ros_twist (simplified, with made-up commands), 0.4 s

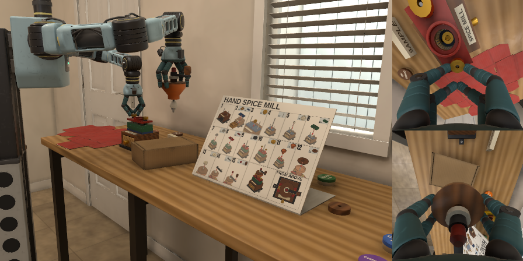R 490 -156 302, 0 0 -100, 92 39 0, 76, tips 19 -45 131, 19 47 131, -19 47 131, -19 -45 131. L 388 162 150, 1 8 -100, -100 8 0, 18, tips 18 16 130, 19 -18 131, -19 -7 127, -19 5 127. Base. Camera 148 -1403 406, 32 92 -21, 95 -33 1

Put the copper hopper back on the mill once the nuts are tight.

right_twist: {linear: {x: 0.000, y: 0.000, z: 0.000}, angular: {x: 0.00, y: 0.00, z: 0.00}}
right_gripper: {position: 0.061}
right_thumb: {thumb_x: 0.000, thumb_y: 0.000, thumb_z: 0.000}
right_index: {index_x: 0.000, index_y: 0.000, index_z: 0.000}
right_middle: {middle_x: 0.000, middle_y: 0.000, middle_z: 0.000}
right_ring: {ring_x: 0.000, ring_y: 0.000, ring_z: 0.000}
left_twist: {linear: {x: 0.011, y: -0.004, z: 0.000}, angular: {x: 0.00, y: -0.02, z: -0.60}}
left_gripper: {position: 0.004}
left_thumb: {thumb_x: 0.000, thumb_y: 0.000, thumb_z: 0.000}
left_index: {index_x: 0.000, index_y: 0.000, index_z: 0.000}
left_middle: {middle_x: 0.000, middle_y: 0.000, middle_z: 0.000}
left_ring: {ring_x: 0.000, ring_y: 0.000, ring_z: 0.000}
cmd_vel: {linear: {x: 0.000, y: 0.000}, angular: {z: 0.000}}
